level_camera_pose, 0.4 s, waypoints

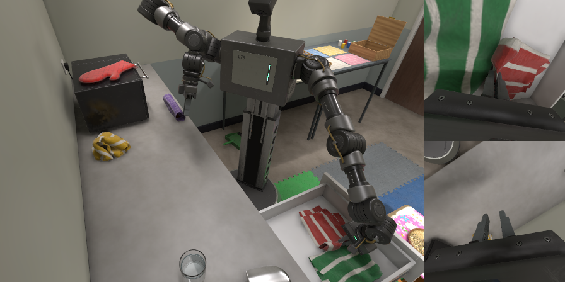R -109 578 921, -17 94 -29, 20 -26 -95, 24. L 519 925 519, -15 94 31, -41 -34 85, 4. Camera 1739, 0 63 78, 100 0 0
R473645480483594471520474405024 L630731380485594531459466585004

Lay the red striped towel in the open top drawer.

R473645480483594470520474406024 L633732381485594531459466585005
